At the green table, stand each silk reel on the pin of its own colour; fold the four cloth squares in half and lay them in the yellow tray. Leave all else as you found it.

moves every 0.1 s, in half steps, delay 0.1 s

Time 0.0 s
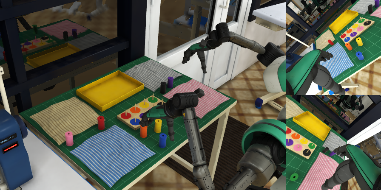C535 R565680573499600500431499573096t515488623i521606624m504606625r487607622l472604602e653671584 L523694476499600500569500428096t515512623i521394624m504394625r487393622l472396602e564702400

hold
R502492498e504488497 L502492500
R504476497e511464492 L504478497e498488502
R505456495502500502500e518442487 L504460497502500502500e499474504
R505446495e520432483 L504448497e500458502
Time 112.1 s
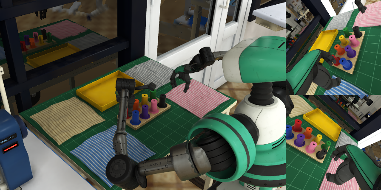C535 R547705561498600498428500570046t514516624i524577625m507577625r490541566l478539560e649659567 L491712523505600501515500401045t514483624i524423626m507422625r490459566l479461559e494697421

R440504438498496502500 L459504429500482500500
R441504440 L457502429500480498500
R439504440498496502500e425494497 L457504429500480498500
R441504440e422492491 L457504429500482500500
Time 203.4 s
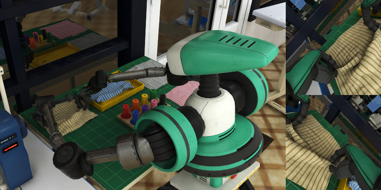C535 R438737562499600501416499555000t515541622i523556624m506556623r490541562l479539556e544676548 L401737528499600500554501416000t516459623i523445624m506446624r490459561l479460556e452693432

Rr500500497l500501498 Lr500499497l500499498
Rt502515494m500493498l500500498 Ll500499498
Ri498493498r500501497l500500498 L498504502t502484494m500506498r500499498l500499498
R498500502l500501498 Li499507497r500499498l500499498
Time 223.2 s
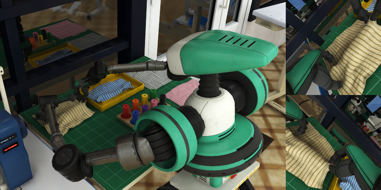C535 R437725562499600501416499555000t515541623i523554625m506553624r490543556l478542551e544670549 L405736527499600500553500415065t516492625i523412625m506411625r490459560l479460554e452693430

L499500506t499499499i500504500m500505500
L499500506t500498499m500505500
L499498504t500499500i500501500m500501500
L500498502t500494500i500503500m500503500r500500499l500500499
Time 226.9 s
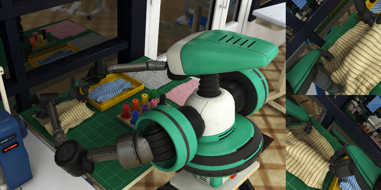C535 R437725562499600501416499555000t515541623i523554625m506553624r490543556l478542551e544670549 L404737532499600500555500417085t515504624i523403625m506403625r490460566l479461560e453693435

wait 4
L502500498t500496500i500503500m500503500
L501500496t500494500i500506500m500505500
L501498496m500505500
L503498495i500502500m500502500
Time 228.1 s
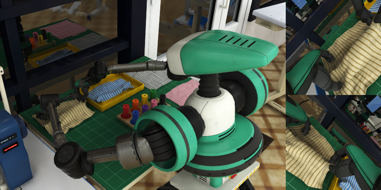C535 R437725562499600501416499555000t515541623i523554625m506553624r490543556l478542551e544670549 L405737530499600500555500417071t515495624i523410625m506409625r490460566l479461559e453693433

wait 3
L500500500498500498500
hold
hold
L502500498t500496500i500503500m500503500
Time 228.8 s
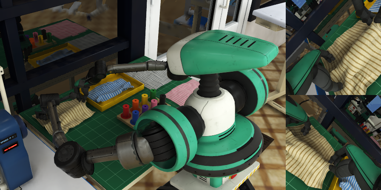C535 R438725562499600501416499555000t515541623i523554625m506553624r490543556l478542551e544670549 L405737530500600499555499417072t515497624i523410625m506409625r490460566l479461560e453693434

Lt500497500i500502500m500501500
L501500496t501492500i500504500m500504500r500500498l500500499
L503500495t501490500i500505500m500506500r500500497l500500497
L503500495i500505500m500507500r500500497
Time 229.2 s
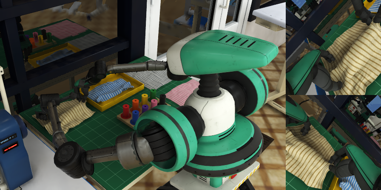C535 R438725562499600501416499555000t515541623i523554625m506553624r490543556l478542551e544670549 L405737530500600499555499417064t515491624i523413625m506410625r490460565l479461559e453693433

Lt500503500i501500500m500503500r500500502l500500501
L502500498t499498500i500503500m500502500r500500502
Lt500496500m500502500r500499499l500499499
Lt500496500r500500497
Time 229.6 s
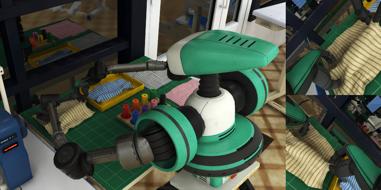C535 R437725562499600501416499555000t515541623i523554625m506553624r490543556l478542551e544670549 L405737529500600499555499417058t515488624i524416625m506414625r490460565l479461559e453693433

Lr500500497
Lt500498500i500502500m500503500r500500499
L502500498502500500500t500494499i500504500m500505500r500499498l500500498
L503500495502500502500t500493499i500504500m500505500r500500497
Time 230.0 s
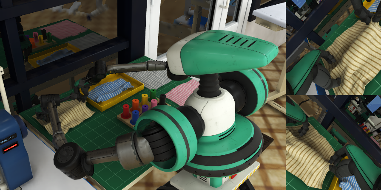C535 R438725562499600501416499555000t515541623i523554625m506553624r490543556l478542551e544670549 L405737529500600499555499417050t515483624i523419625m506415625r490460562l479460556e453693432

L505500493502500502500t500493499i500504500m500505500r500500497l501499498
Lt500495500i500504500m500505500r500500497l501499498
L503500495t500496500i500504500m500505500l500499498
Li500503500m500504500r500499498l500500498
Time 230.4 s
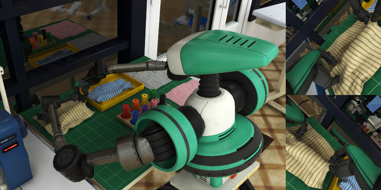C535 R438725562499600501416499555000t515541623i523554625m506553624r490543556l478542551e544670549 L406737528499600501555501417037t516475623i523425625m506421625r490459559l479459553e453694430

L501500496t500499500i500503500m500503500l500500499
Lt500501500r499499501l500500501
Lm500502500r499500502
Lr500500503l501501503
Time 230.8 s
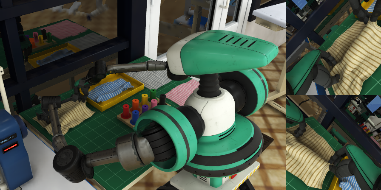C535 R438725562499600501416499555000t515541623i523554625m506553624r490543556l478542551e544670549 L406737528499600501555501417033t516474623i523427625m506423625r490459558l478459553e453694430

Lt500500501i500501500m500502500r500501503
L500500502t500495499i500503499m500504499r500500501
Lt500494499i500504499m500505499r500499498l500499498
L498500502t500494499r500499497l500500498
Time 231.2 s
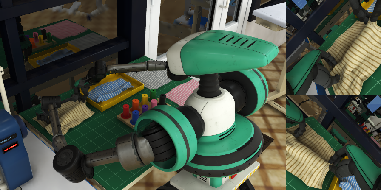C535 R438725562499600501416499555000t515541623i523554625m506553624r490543556l478542551e544670549 L406737528499600501555501417030t516472623i523430625m506425625r490459561l479460555e453694430

L496498503i500502500m500503500l500499498
L498498502t500497500i500502500m500503500r500499498l500499498
L498498502t500499500
L499498504t500501500
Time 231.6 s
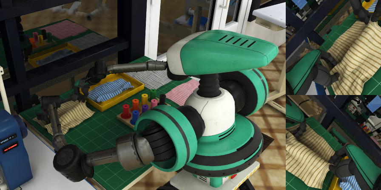C535 R437725562499600501416499555000t515541623i523554625m506553624r490543556l478542551e544670549 L406737529499600501555501417022t516468623i523432624m506429625r490458558l478459553e453694431

Lr500500501l501501501
Lt499509502i500497501m500499501r500502507l501502507
L500500500r500502505
hold
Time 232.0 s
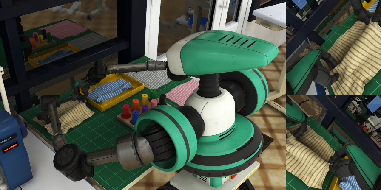C535 R437725562499600501416499555000t515541623i523554625m506553624r490543556l478542551e544670549 L406737529499600501555501417027t515472624i523432625m506430625r490459561l479460556e453694431

L500500500t500504500r500500502
Lt500504500l500501501
Lt500504500r500500502
Lr500500502
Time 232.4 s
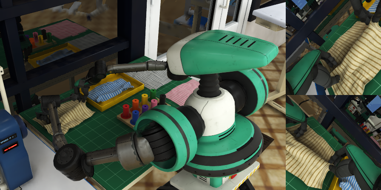C535 R438725562499600501416499555000t515541623i523554625m506553624r490543556l478542551e544670549 L406737529499600501555501417031t515476624i523430625m506429625r490459564l479461559e453694431

Lt500503500
hold
Lm500501500
Lt500496500i500505500m500505500
L502500498
L503500495t500495500i500505500m500505500
L503500495t500496500m500504500
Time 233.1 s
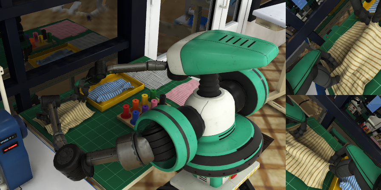C535 R438725562499600501416499555000t515541623i523554625m506553624r490543556l478542551e544670549 L406737529499600501555501417026t515475624i523434625m506433626r490460566l479461559e453694431

L503500495t500496500
L503500495t500498500i500502500m500502499
L501500496t501494499i500505499m500505498r500500498l500499498
Lt501493498i500505499m500506498r500500497l501500497
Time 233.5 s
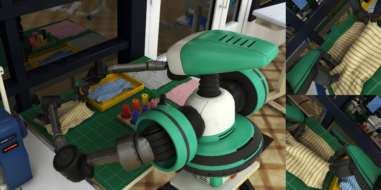C535 R438725562499600501416499555000t515541623i523554625m506553624r490543556l478542551e544670549 L406737528499600501555501417020t515471624i523436625m506435626r490460566l479461559e453694430

Lt501493498i500505499l501499497
Lt500497499r500500497l501499497
Lt499500500i500501500r500500497
Lt499502501m500500501l500500498
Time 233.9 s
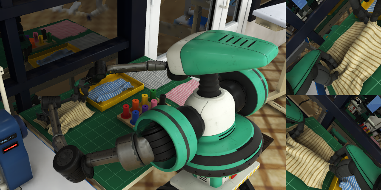C535 R437725562499600501416499555000t515541623i523554625m506553624r490543556l478542551e544670549 L406737528499600501555501417008t516464622i524442624m506441624r490459562l479460556e453694430

Lt500503501i500499500m500499501r499499498l500500499
Lr499499500l500500501
L502498500t500502501r500500501
Lr500500502l500500502
Li500500501r500500502
Lt500501500r500500502l500501502
Lt500498500i500502500m500501500
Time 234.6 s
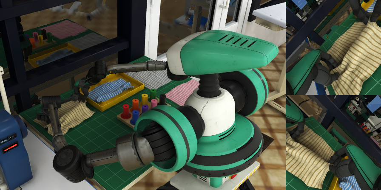C535 R437725562499600501416499555000t515541623i523554625m506553624r490543556l478542551e544670549 L406737528499600501555501417012t515468624i524441625m506440625r490459562l478460556e453694430

Lt500493498i499504499m500504499r500500499l501500500
L502498498i499504499r500500497l501499498
Lt500494498i500503499m500503499
L502500498i500502499r500500497l500500498
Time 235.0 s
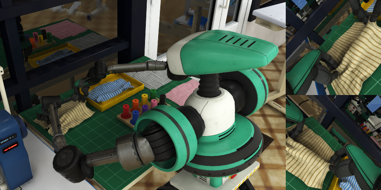C535 R437725562499600501416499555000t515541623i523554625m506553624r490543556l478542551e544670549 L407737528499600501555501417002t515462622i523445625m507444624r490459561l479460556e453694429

L502500498r500500497l500500498
L502500498l500499498
L504498497i500501500r500499498l500499498
L503498495m500501500r500499498l500499498
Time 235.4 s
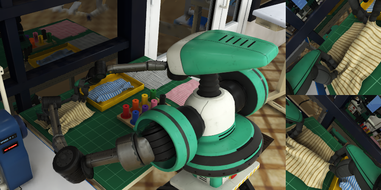C535 R437725562499600501416499555000t515541623i523554625m506553624r490543556l478542551e544670549 L407737527499600501555501417001t515461622i523445624m507444624r490459558l478459553e453694429

hold
Li500502500r499499499l500499499
Lt501498500m499502500
Lr500499499
Lt500497500
Li499502499m500502499
Lt500494498i499504498m500504498
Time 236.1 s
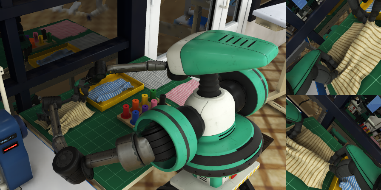C535 R437725562499600501416499555000t515541623i523554625m506553624r490543556l478542551e544670549 L407737527499600501555501417000t515461623i523446624m506445624r490457556l478458551e453694428

Lt501487495i498508497m500507497r500500501
Lt502484494i498509497m500508496
L502500498r499500500
Lm499508496
Lt502484493i499510496m499509496r500499499
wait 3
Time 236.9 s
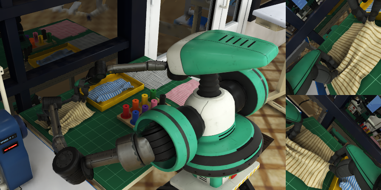C535 R437725562499600501416499555000t515541623i523554625m506553624r490543556l478542551e544670549 L407737527499600501555501417000t517460623i524446625m506446624r490457556l478458551e453694428

L500496500t501484494
L500494500
L500492502
L500490500t501484493
L500488500
